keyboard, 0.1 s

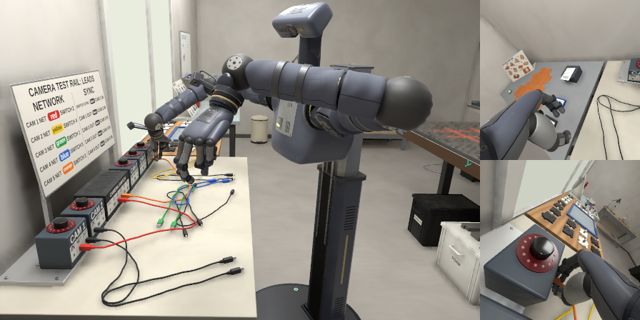R -373 494 1537, -4 100 4, 2 -4 100, 9, tips 15 35 124, 24 59 126, 6 58 125, -10 43 56, -22 42 51. L -84 245 665, -6 100 5, 59 0 81, 34, tips 15 -22 124, 24 -72 125, 7 -71 125, -10 -40 66, -22 -39 59. Base. Camera 544, 0 31 95, 100 -1 0

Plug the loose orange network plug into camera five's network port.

R> x9
